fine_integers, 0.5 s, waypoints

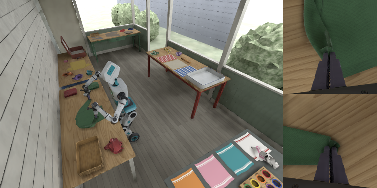R 464 -380 14, 0 0 -100, -65 -76 0, 3. L 443 180 133, 13 -22 -97, -12 -97 21, 3. Base. Camera 387 1572 1506, -32 -70 -64, -89 45 -5
46378,-38027,1441,29455,-10857,-39,335,44270,18001,13290,29137,-1602,2148,321,0,0,0

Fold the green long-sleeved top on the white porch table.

46346,-38049,1050,29484,-10857,-71,151,43692,13212,12833,30368,-5630,1541,74,0,-1,3
